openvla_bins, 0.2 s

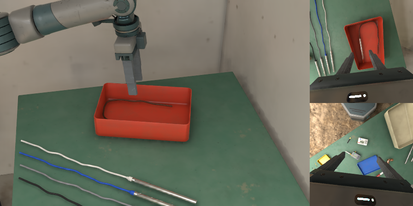R -130 372 651, -1 78 62, 45 -55 70, 128. L -56 -56 1292, 10 79 60, 17 -61 77, 60. Camera 1727, 1 -78 -63

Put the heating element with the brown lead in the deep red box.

done
